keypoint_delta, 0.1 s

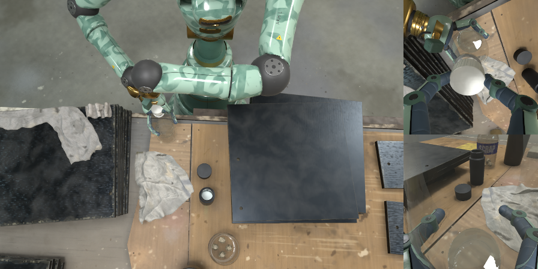R -105 873 298, 57 27 -78, -80 -3 -60, 51, tips 0 -30 96, 0 32 96. L -114 754 309, 0 100 0, 86 0 -50, 25, tips 0 15 95, 0 -20 96. Camera 978, 0 95 30, 100 0 0

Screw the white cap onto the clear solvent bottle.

R500500500488501491511502509t500517498i500479497 L500506500487500507513500492t500469479i500544457
